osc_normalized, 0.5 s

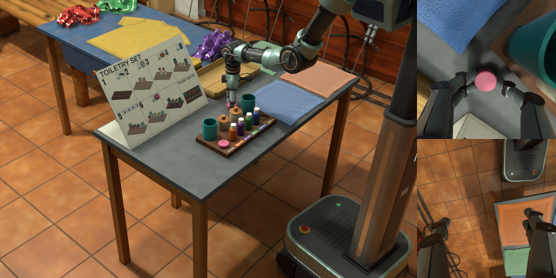R 294 -399 204, 0 0 -100, 0 100 0, 126, tips 0 -75 146, 12 74 147, -12 74 147. L 497 254 24, 0 0 -100, -77 64 0, 31, tips 0 25 145, 12 -23 147, -12 -23 146. Base. Camera -731 1427 1117, 61 -52 -60, -65 -76 1

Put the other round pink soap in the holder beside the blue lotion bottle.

[0.000, 0.000, 0.000, 0.000, 0.000, 0.000, -1.00, 0.000, 0.000, 0.000, 0.000, 0.000, 0.000, 0.000, 0.000, 0.000, 0.002, 0.001, 0.159, 0.000, 0.000, 0.000, 0.74, 0.000, 0.000, 0.000, 0.000, 0.000, 0.000, 0.000, 0.000, 0.000, 0.000, 0.000, 0.000]
